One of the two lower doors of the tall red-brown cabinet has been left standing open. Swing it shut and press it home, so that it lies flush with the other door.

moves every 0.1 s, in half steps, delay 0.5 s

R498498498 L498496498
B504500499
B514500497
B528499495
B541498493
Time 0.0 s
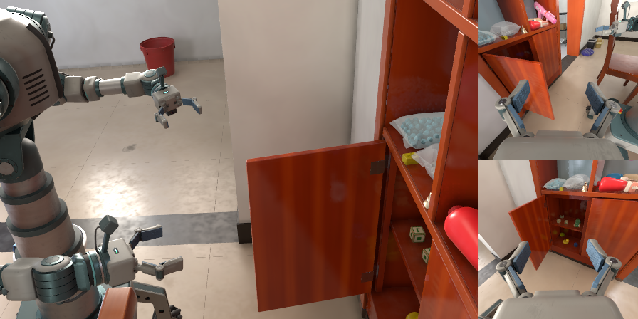C533 R453658422586514548548501413096e328647408 L448653551552518416414511449096e340640592

B551498491
R504500497 B558498489
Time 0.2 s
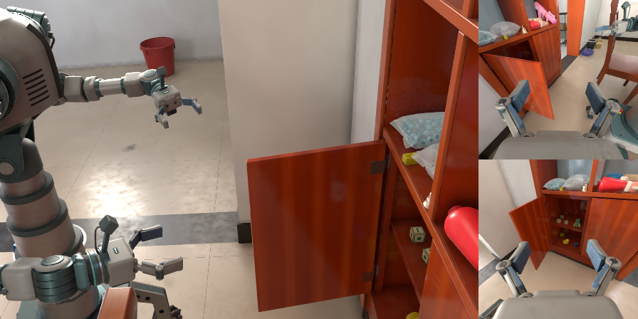C533 R453658422587514548548501412096e328647409 L448652551552518416414511449096e340640592

L502498498 B561497488
B560497489
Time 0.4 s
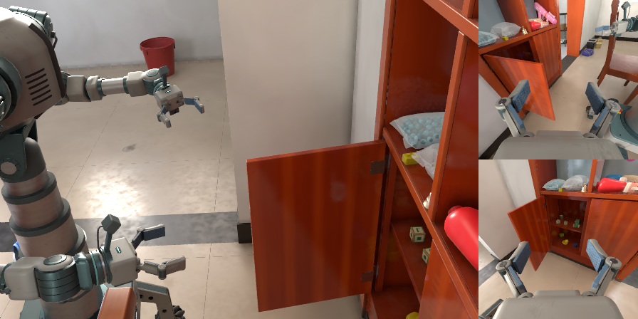C533 R458657422587514547548501412096e333647410 L453652551551518416414511450096e347640593

B557498490
B550498491
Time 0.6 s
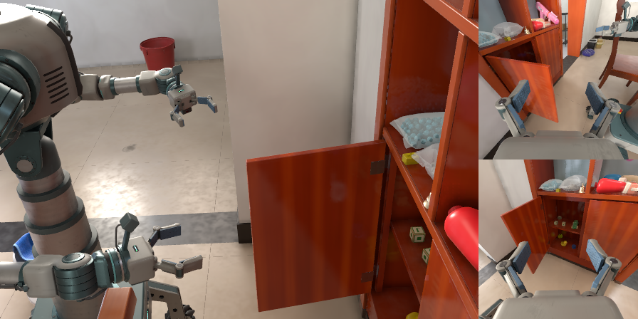C533 R469658422588514546546501411096e343647411 L466652551550518415413511451096e359640595

B540498492
B527499495
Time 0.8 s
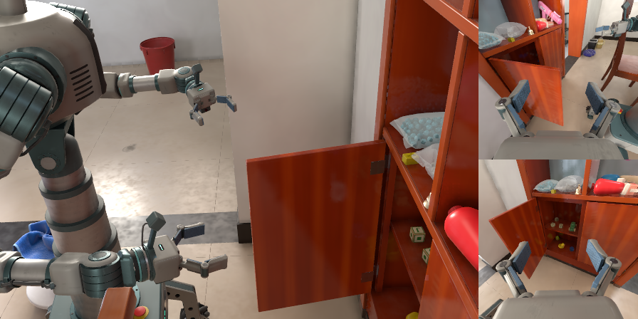C533 R481658422588515545545501411096e355647413 L481652551548518414413511453096e374640596

B513500497
hold
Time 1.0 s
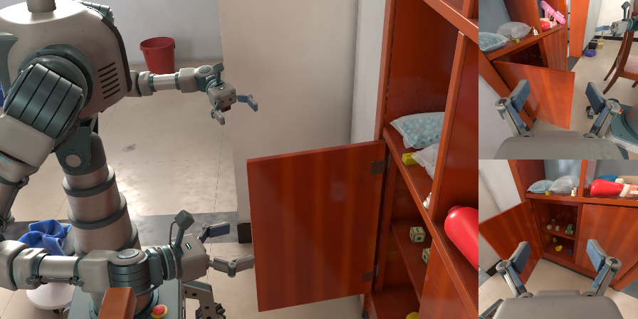C533 R493658421589515543544501410096e367647414 L495653550547518414412511454096e389640597

hold
hold
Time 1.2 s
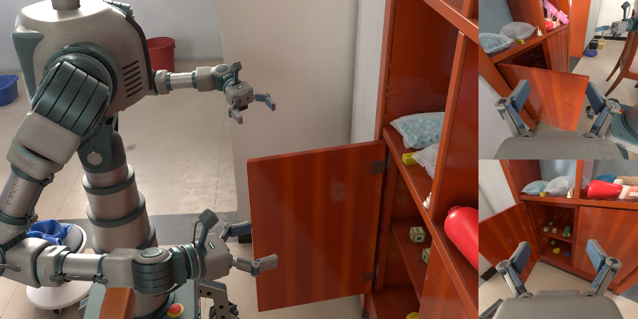C533 R502658421589515542542501409096e375647415 L505653550546518413411511455096e400640598

hold
hold
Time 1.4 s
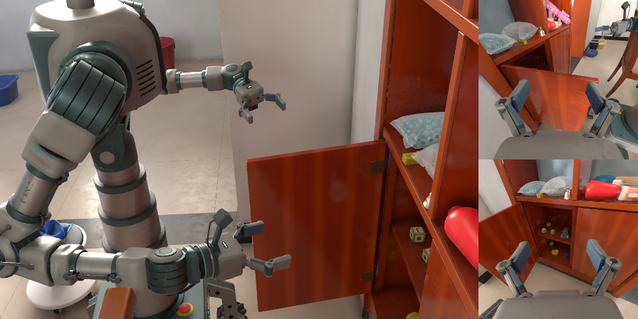C533 R505658420590515542542501409096e378647416 L509653549545518413411511456096e403640598

hold
L500510488509498505460
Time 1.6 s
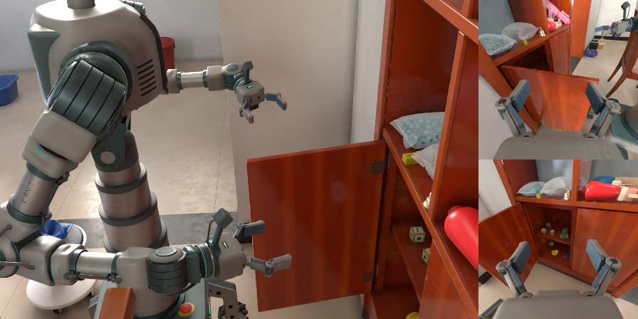C533 R504657420590514542542501409096e378647416 L508652549545518413411511456096e403640598

L503524479520498509460
L504534473526498512460
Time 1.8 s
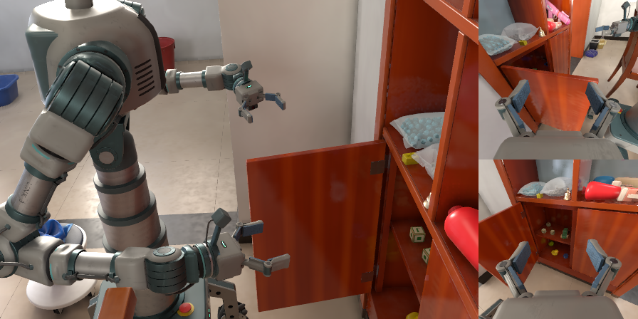C533 R504658420590515542542501409096e378647416 L508653549545518413411511456096e403640598

L504540471528498514460
L501544469530496514460
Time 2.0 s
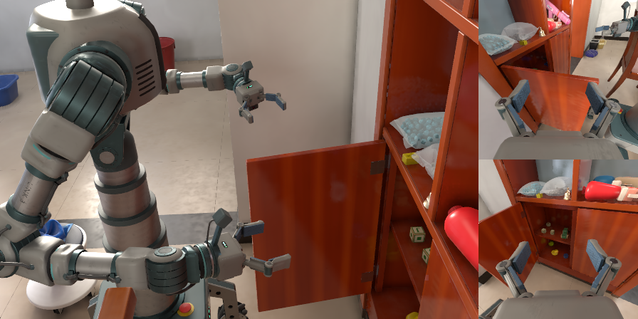C533 R504658420590515542542501409096e378647416 L508653549545518413411511456096e403640598

L502544471531496515461
L502542471531496515500
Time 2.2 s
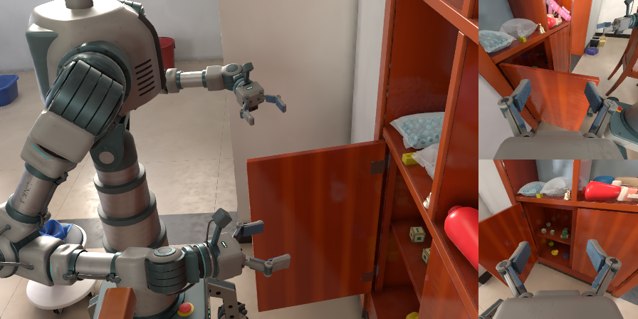C533 R504658420590515542542501409096e378647416 L509655547545525415411511456078e404639600

L502542473532498513500
L502544473532498513500
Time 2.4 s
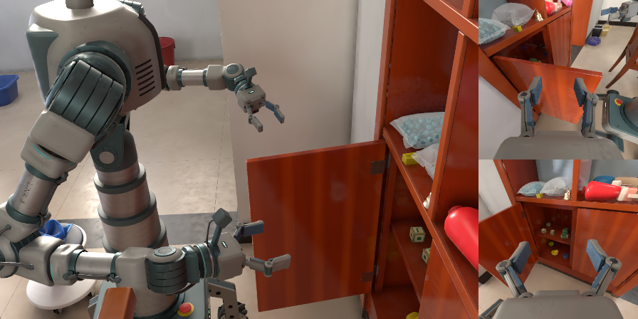C533 R504658420590515542542501409096e378647416 L509660544544537418411511456039e407636603

L502542475531496515500
L503536477526496514500
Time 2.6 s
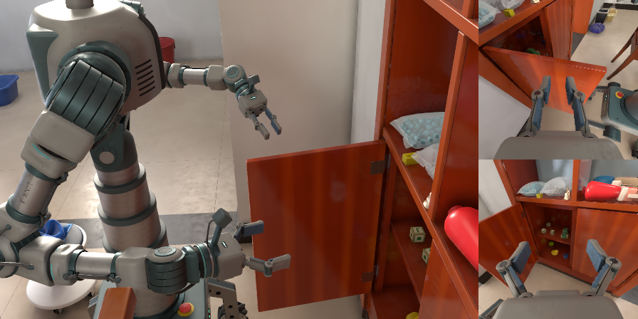C533 R504658420590515542542501409096e378647416 L510666541543548424411511456009e410634606

L501530482522496511500
L500516490515498506500
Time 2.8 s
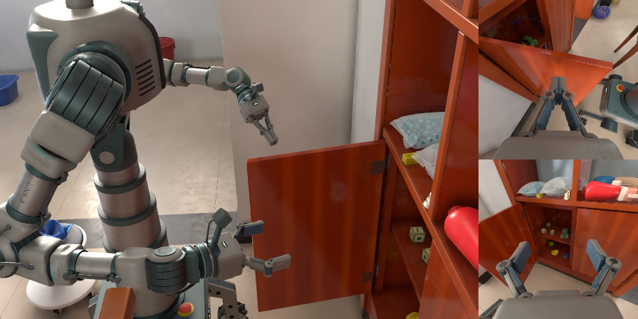C533 R504658420590515542542501409096e378647416 L510671538541559430411511457000e414634606

hold
L498496498
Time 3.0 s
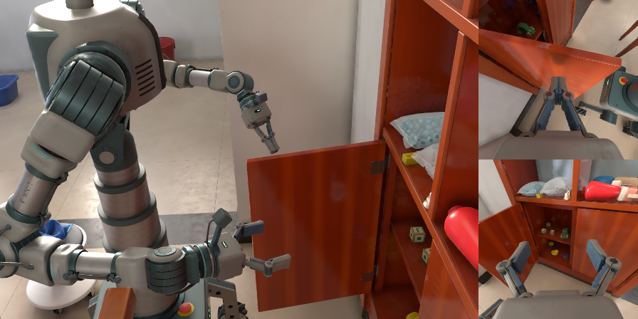C533 R504658420590515542542501409096e378647416 L511676535538569438411511457000e418636605

hold
hold
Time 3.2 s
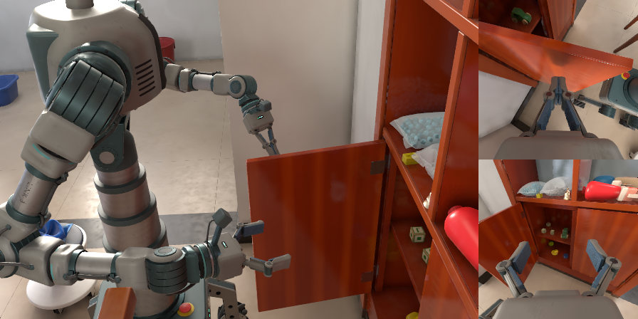C533 R504658420590515542542501409096e378647416 L511679533536575445411511456000e422639602

hold
L498496498
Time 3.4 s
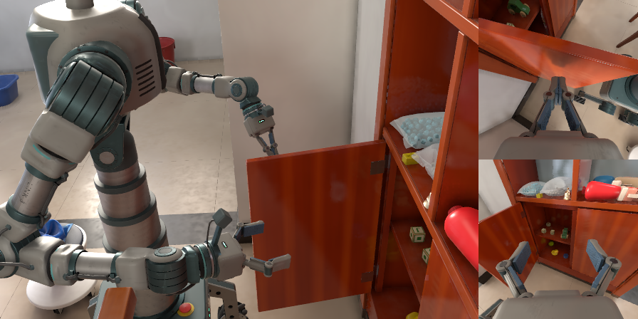C533 R504658420590515542542501409096e378647416 L511680533536577447411511456000e422639602

L498494498
hold
L498496498
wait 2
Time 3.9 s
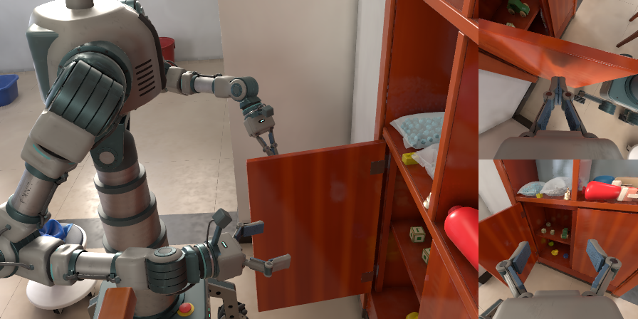C533 R504658420590515542542501409096e378647416 L511680533536577447411511456000e422639602

L503498481500500498500
L506500463
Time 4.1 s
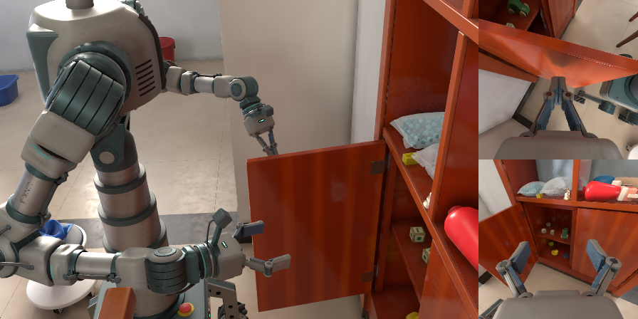C533 R504658420590515542542501409096e378647416 L511680533535577447411511456000e422639602

L507500450500500498500
L506496444499500496500
L508496432499500494500
L514496423501500492500
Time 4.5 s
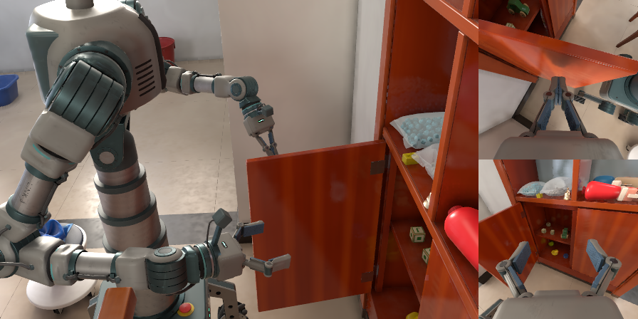C533 R504658420590515542542501409096e378647416 L511680533536577447411511456000e423640601

L523496411503500491500
L530494406502498490500e539538427
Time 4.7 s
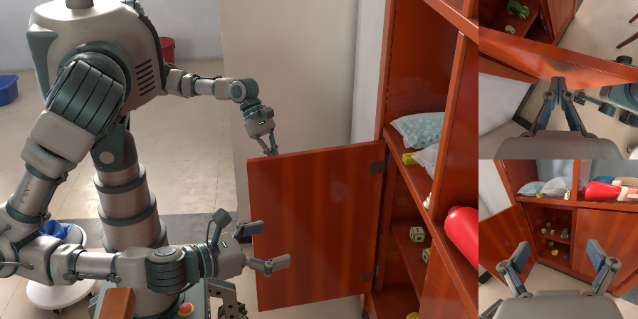C533 R504658420590515542542501409096e378647416 L512680528536577447411512456000e424643597

L534494408500498490500e541532427
L539496413500500490500e543528425
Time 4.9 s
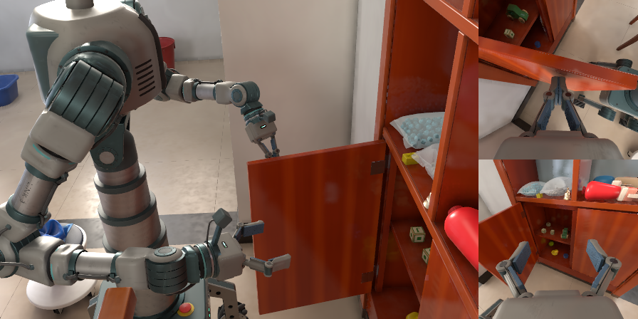C533 R504658420590515542542501409096e378647416 L513680522537576446411513456000e426647592

L546496416502500490500e545522424
L553494421502498490500e547514426
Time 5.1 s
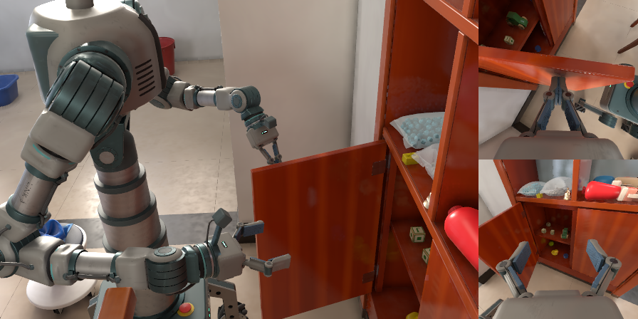C533 R504658420590515542542501409096e378647416 L515680513539575447411516457000e430652585

L559494426502498488500e541512413
L564496429502498488500e536510405
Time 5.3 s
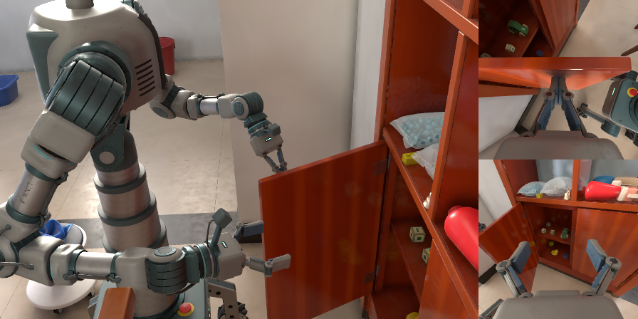C533 R504658420590515542542501409096e378647416 L518680503543574448412520456000e434655577

L569496433504498489500e545500414
L575496438504498489500e556488429
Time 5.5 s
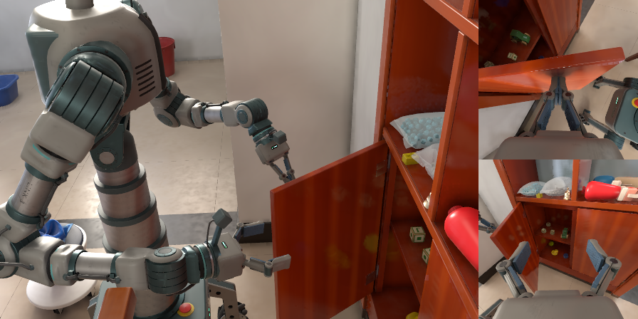C533 R504658420590515542542501409096e378647416 L523680493545573448413523456000e439658568

L581498445504498489500e559478438
L584496453504498489500e560472444
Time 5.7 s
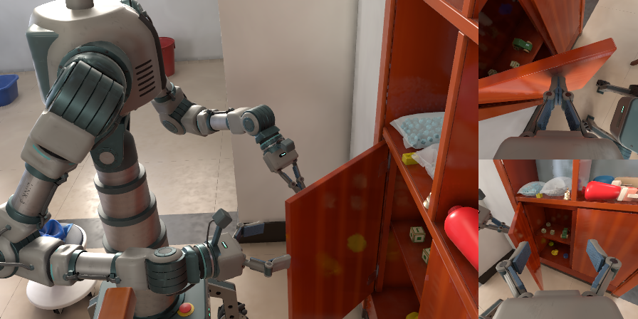C533 R504658420590515542542501409096e378647416 L529680484548571449414526456000e444659559

L581496461504498489500e559468450
L578496470502498490500
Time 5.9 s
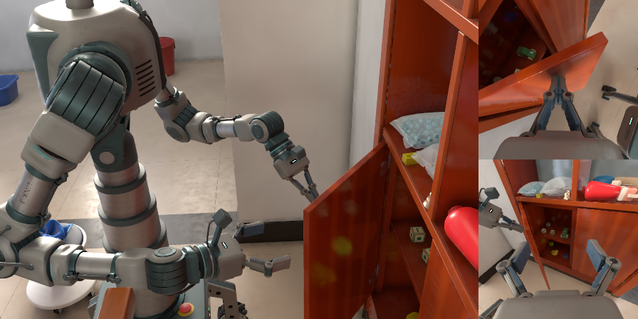C533 R504658420590515542542501409096e378647416 L537680476551570450416530456000e449659550

L574496479503498491500
L568496483503498493500
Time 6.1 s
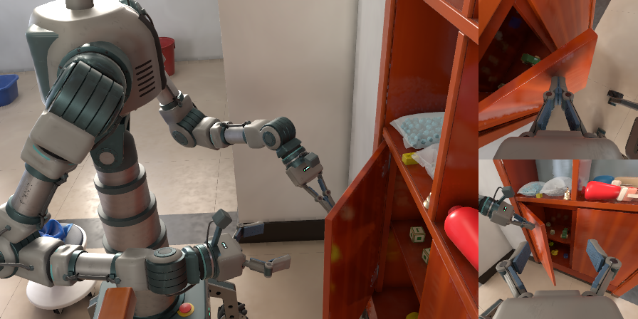C533 R504658420590515542542501409096e378647416 L545680469554569451417534456000e456657542

L561496491503498493500
L554498496503498493500
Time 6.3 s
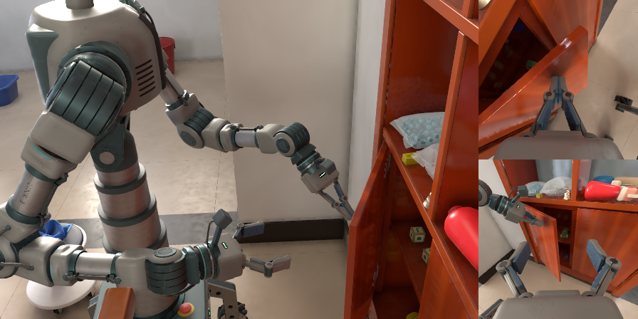C533 R504658420590515542542501409096e378647416 L554680464557568453418538456000e462653537

L546498499501498494500
L538498500501498496500
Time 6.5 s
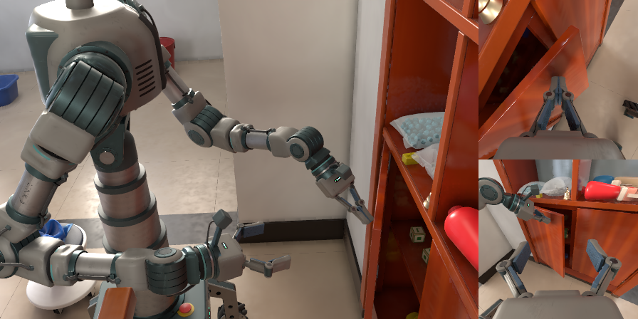C533 R504658420590515542542501409096e378647416 L563680460559566454420541457000e468650532

L529498504
L519496503
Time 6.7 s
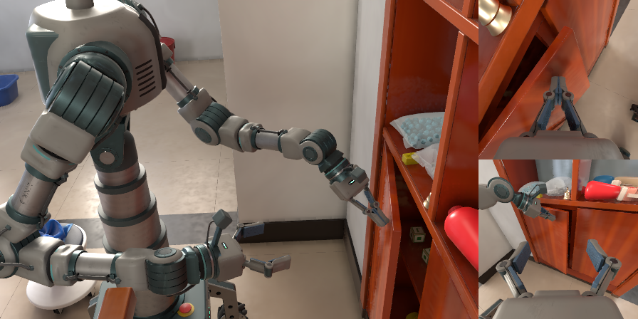C533 R504658420590515542542501409096e378647416 L570679458561566455421544457000e472646528

L509496505
L503496504500500498500
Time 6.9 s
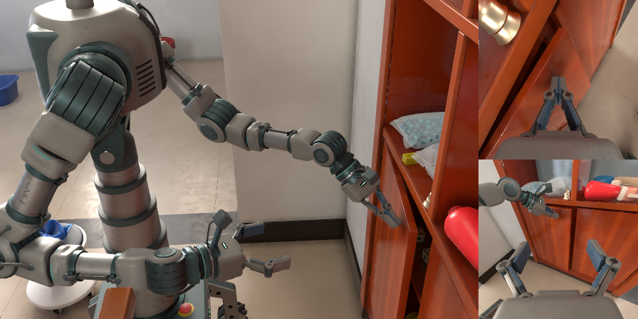C533 R504658420590515542542501409096e378647416 L576679457562565456422546457000e476642525

hold
hold
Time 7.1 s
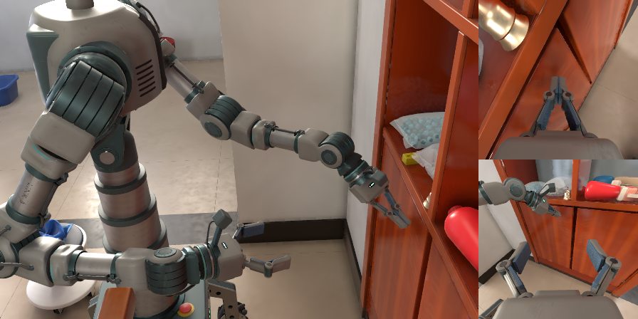C533 R504658420590515542542501409096e378647416 L580680457563564457423547457000e478639523

L471496509500498502500e485520519
L435492514501496506540e461544534
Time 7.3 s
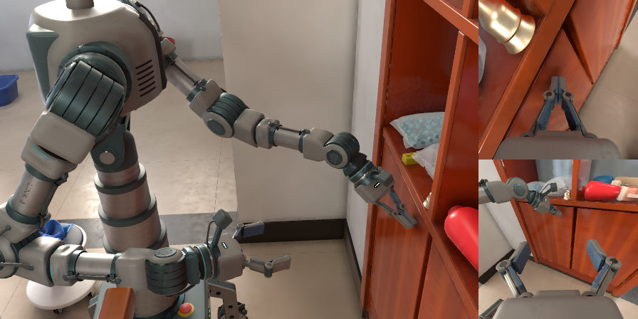C533 R504658420590514542542501409096e378647416 L581679457563564457423547457000e479639523

L408486518501496508540
L396476524501496508540
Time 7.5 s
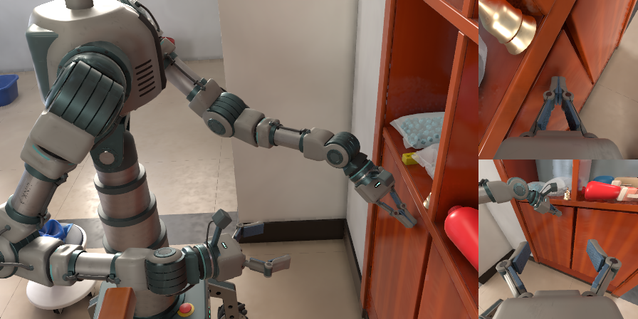C533 R504658420590514542542501409096e378647416 L581679457563564457423547457000e479639523

L393468529502496510540
L399464530502498510540e429542515
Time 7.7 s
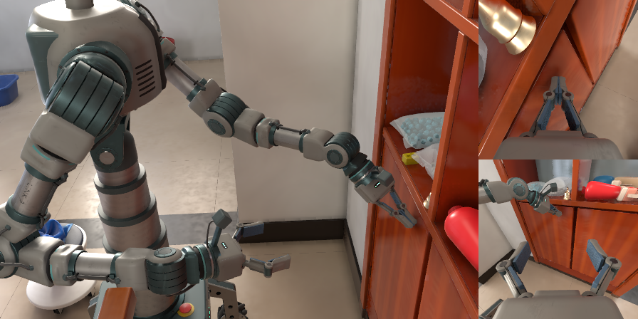C533 R504658420590514542542501409096e378647416 L581679457564564457423547457000e478640525

L413462528501498508540e438532506
L429466523501496508534e457522507
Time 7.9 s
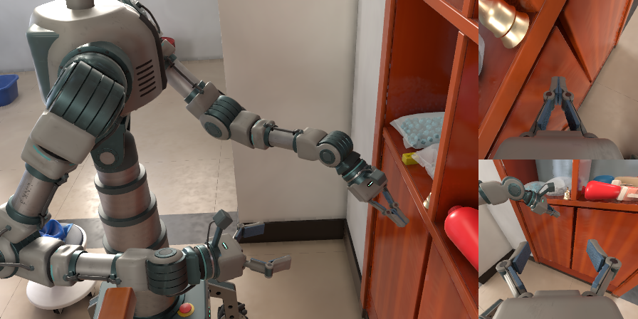C533 R504658420590515542542501409096e378647416 L573678459563566458423546456001e471647529

L458480517
L485494506
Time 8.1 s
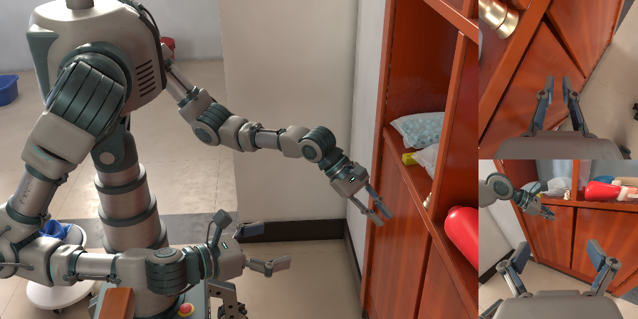C533 R504658420590514542542501409096e378647416 L561676461561568459422544455035e463653533

hold
hold
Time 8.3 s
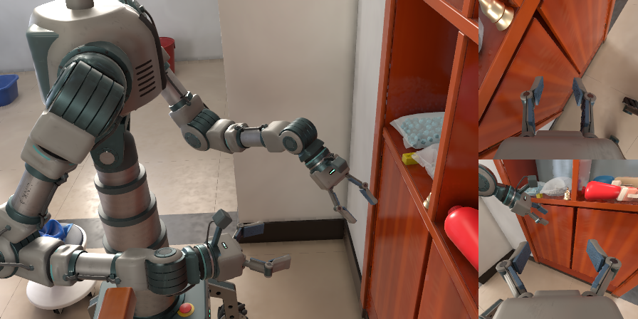C533 R504658420590514542542501409096e378647416 L551672464559570460421541455070e456656533

L498496502
hold
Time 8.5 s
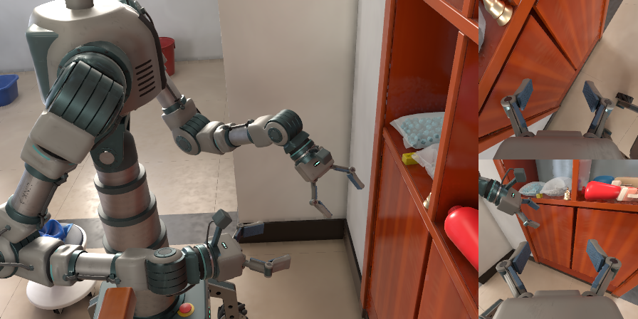C533 R504658420590514542542501409096e378647416 L544668466558571461421540454096e453658534

L499496504
hold
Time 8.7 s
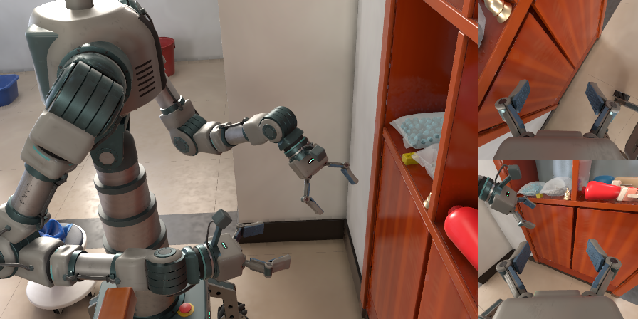C533 R504658420590515542542501409096e378647416 L544669466558572461420539454096e453658534

hold
hold
hold
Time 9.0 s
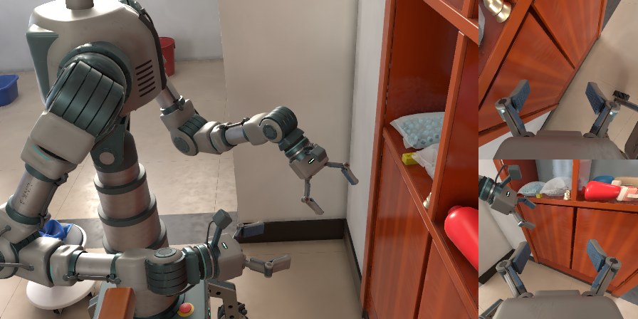C533 R504658420590514542542501409096e378647416 L544669466558572461420539454096e453658534

hold
L498496502
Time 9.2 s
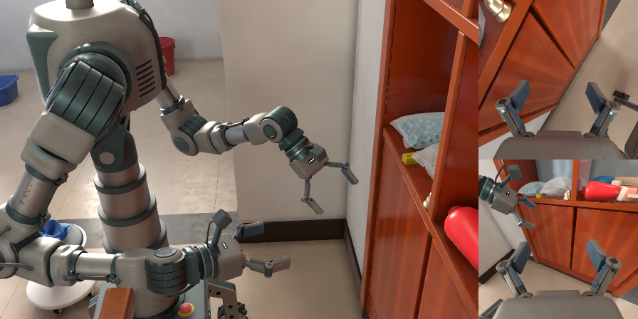C533 R504658420590514542542501409096e378647416 L544669467558572461420539454096e453658534

hold
hold
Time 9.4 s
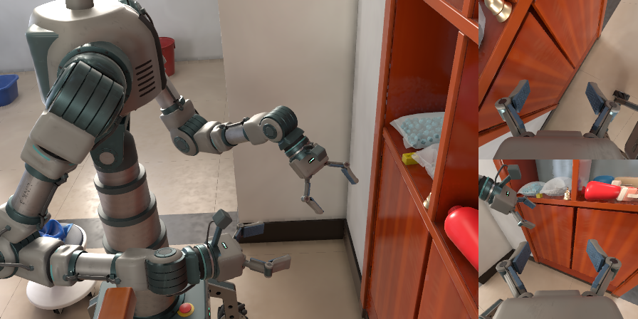C533 R504658420590514542542501409096e378647416 L544669467558572461420539454096e453658534

hold
hold
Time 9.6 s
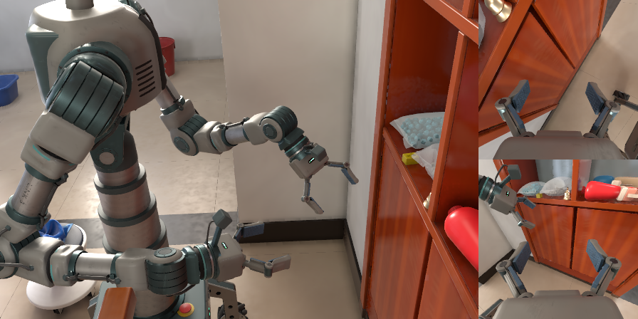C533 R504658420590515542542501409096e378647416 L544669467558572461420539454096e453658534

hold
hold
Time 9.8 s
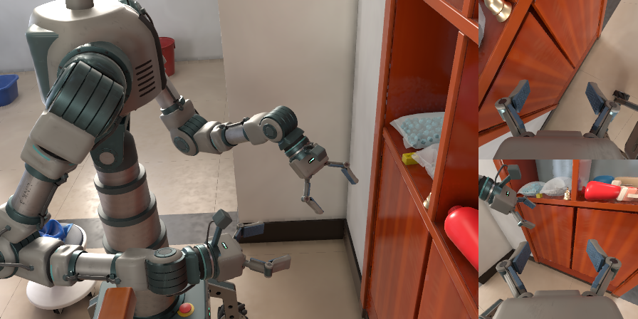C533 R504658420590514542542501409096e378647416 L544668467558572461420539454096e453658534

hold
hold
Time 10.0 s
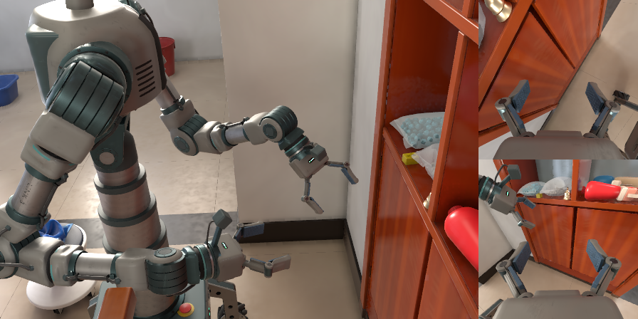C533 R504658420590515542542501409096e378647416 L544668467558572461420539454096e453658534

done
